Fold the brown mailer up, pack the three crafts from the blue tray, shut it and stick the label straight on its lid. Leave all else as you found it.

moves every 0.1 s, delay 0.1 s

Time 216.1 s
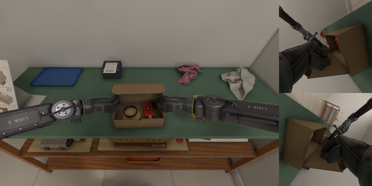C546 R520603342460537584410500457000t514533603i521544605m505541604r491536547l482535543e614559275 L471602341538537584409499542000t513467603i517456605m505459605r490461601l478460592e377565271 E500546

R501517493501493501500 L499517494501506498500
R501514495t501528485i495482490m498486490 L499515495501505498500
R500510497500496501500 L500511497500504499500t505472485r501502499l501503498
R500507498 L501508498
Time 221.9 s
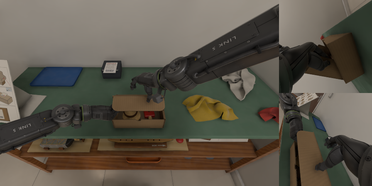C546 R498585336485598514429479567068t513499605i520579605m505579606r492534555l482533550e570497287 L470609338545535582412499548000t513468603i517457605m503459605r489460601l477459591e378574266 E500546

hold
Rt499501500
hold
hold
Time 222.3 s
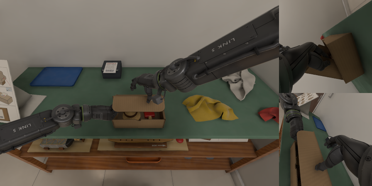C546 R498586336485598514429479567067t513499605i520579605m505579606r492534555l482533550e570498288 L471609338545535582412499548000t513468603i518457605m503459605r489460601l477459591e378574266 E500546

Lt503486495i499511495m500501499r500501500l500502499
L502502498t499500500i500501500m500501500r500501500l499500500
Lt500501500i499499500m500499500r500499500l500499500
L502502496t500501500i499499500m500498500r500498500l499498500
L502501493t501501500i500498500m500497500r500497500l500498500
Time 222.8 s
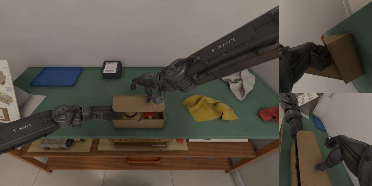C546 R498586336485598514429479567067t513499605i520579605m505579606r492534555l482533550e570498288 L471610338545535582413499549001t512470603i519455605m503459605r489460601l477458591e378575266 E500546

L501501489t501501500i500497500m500496500r500496500l500497500
L501500484t501507500i500491500m500488500r500487501l499490500
R501500499 L500500480t500515500i499486500m500486500r500485501l499483501
R501501499 L498499479t500522499i499482500m501483500r500482501l499480501
